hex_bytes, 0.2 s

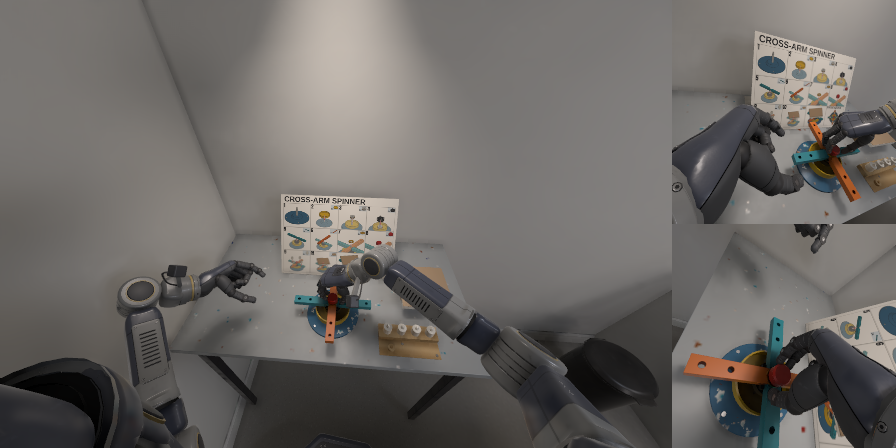R -6 615 371, 1 100 0, -91 1 40, 35, tips 15 22 125, 24 71 125, 6 72 125, -10 41 65, -21 39 59. L -214 517 347, 81 59 -5, -7 0 -100, 41, tips 15 -8 125, 15 -85 126, 6 -43 74, -10 -41 66, -21 -39 60. Base. Camera 710, 0 65 76, 100 0 0

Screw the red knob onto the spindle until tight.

7FF8008087F17F338BA4A8008008008008008008008008008007F380A7FC80080D800800800800800800935800800800800800800800800800800800800800800800800800800
